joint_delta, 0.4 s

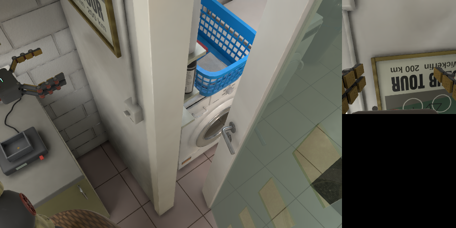R joints -73 7 23 113 -89 86 -35, 435 365 1419, 96 -28 -7, 28 96 4, 132. Torso joints 420. Camera 102 -267 2096, 47 28 -84, 54 -84 2

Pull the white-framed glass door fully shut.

R502479503510563499543460
